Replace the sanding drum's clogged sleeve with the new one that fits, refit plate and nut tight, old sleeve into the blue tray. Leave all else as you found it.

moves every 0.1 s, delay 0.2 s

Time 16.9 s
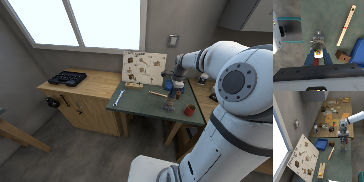C541 R559605363500600500519500598026e546518275

R500500500501531500500
R500500500501511500500
R500500499500502500500
R500500500500500500474
hold
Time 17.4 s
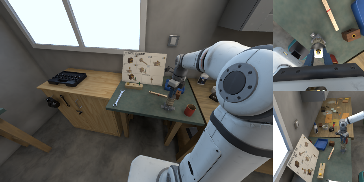C541 R559605363500600500577500564026e546518275

hold
hold
hold
hold
R500500500500478500500
R500500500500455500500
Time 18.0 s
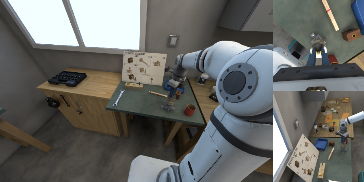C541 R559605363500600500576500564016e546518275

R500499500500447500500
R500499500500446500500
R500499500500446500500
R500499500499446500500
R500499500499446500500
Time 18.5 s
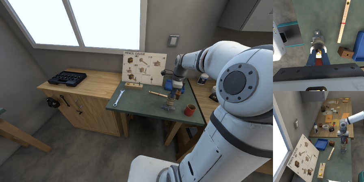C541 R559605363500600500504500600016e546518274

R500499500500446500500
R500499500500446501500
R500499500500446501500
R500499501500446500500
R500499501500446500500
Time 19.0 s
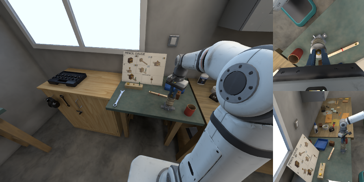C541 R559605362500600500418500557016e546518274

R500499501500446500500
R500499501500447500500
R500499501500446500500
R500499501500446500500
R500499501500446501500
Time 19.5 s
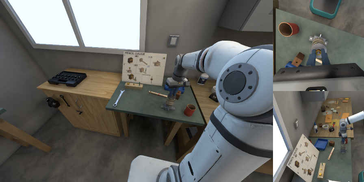C541 R559605363500600500408500461016e546518274

R500499501500446501500
R499499500500446500500
R499499500500446500500
R499499500500446501500
R499499500500446501500
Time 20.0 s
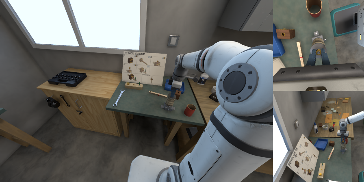C541 R559605362500600500484500401016e546518274

R499499500500446500500
R499499500500446500500
R499499500500447501500
R499499500499450501510
R500499500499468500500
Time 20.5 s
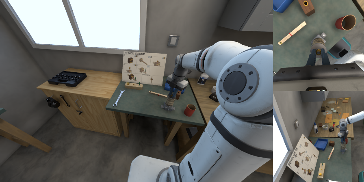C541 R559605363500600500575500434016e546518274

hold
hold
R500500500
hold
hold
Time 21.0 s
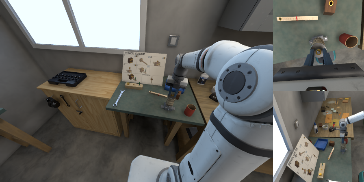C541 R559604363500600500594500466026e546518275

hold
R500500500500523500500
R500500500501546500500
R500500500501555500500
R500500499500556500500
R500500500500556500500
R500500500500556500500
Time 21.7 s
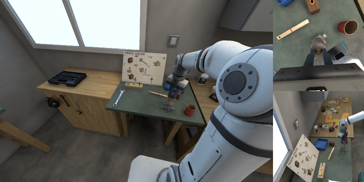C541 R559605363500600500563500422026e546518274

R500499500500556500500
R500499500499556499500
R500500500499556499500
R500500500500556500500
R500500499501556500500
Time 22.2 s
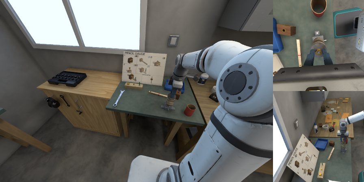C541 R559604363500600500464500407026e546518275

R500500500500556500500
R500500500500556500500
R500500500500556500500
R500500499500556499500
R500500500500556500500
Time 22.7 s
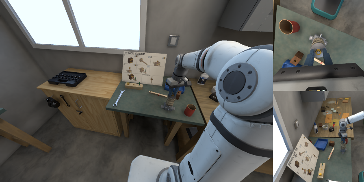C541 R559605363500600500401500484026e546518274

R500500500500556500500
R500499500500557500500
R500500500500557500500
R500500500500552500500
R500500500500532500500
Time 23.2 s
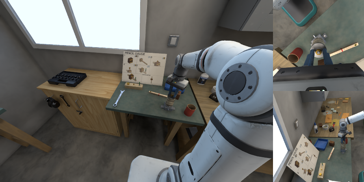C541 R559604363500600500437500578026e546518274

R500499500500512500500
R500500500
R500500500500500500474
hold
hold
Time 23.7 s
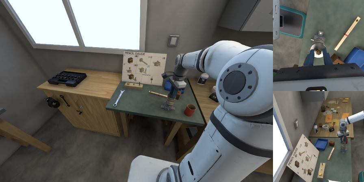C541 R559605363500600500483500599026e546518275

hold
hold
hold
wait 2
R500500500500477500500
R500499500500454500500
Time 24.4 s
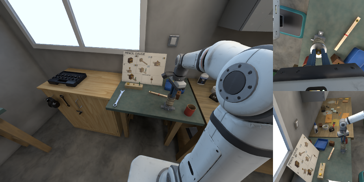C541 R559605363500600500483500598016e546518275

R500499500500445500500
R500499500500444500500
R500499500500444500500
R500499500500445500500
R500499500500445500500
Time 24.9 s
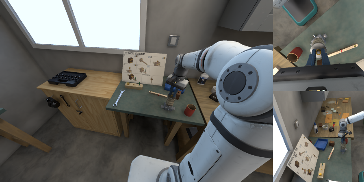C541 R559605363500600500420500560016e546518274

R500499500500444501500
R500498500500444501500
R500498500500444500500
R500498500500445500500
R500498500500445500500
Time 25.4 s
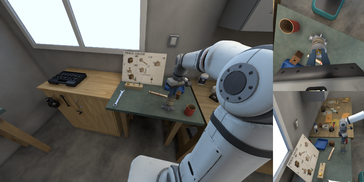C541 R559604362500600500408500462016e546518274

R500498500500444500500
R500498500500444500500
R500498500500444500500
R500498500500445500500
R500497500500445501500
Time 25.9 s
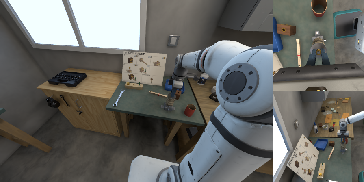C541 R559604362500600500496500400016e546518274

R500497500500448501500
R500497500500467500500
R500500500500488500500
hold
hold
